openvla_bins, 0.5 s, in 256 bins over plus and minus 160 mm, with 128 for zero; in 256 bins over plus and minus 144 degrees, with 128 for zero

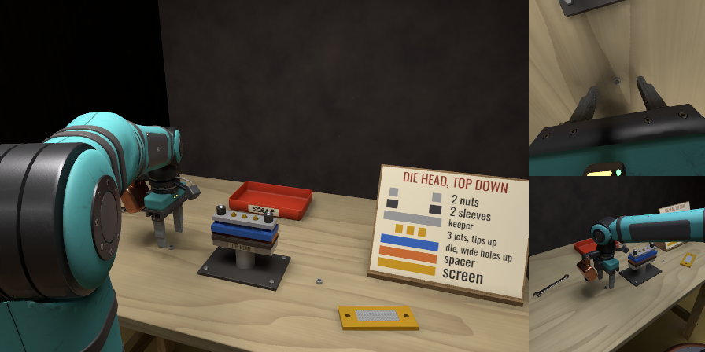R -228 143 921, 0 93 37, -31 35 -88, 66. Base. Camera 519, 0 -93 -38

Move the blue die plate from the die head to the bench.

174 69 84 128 128 128 167 128 128 128
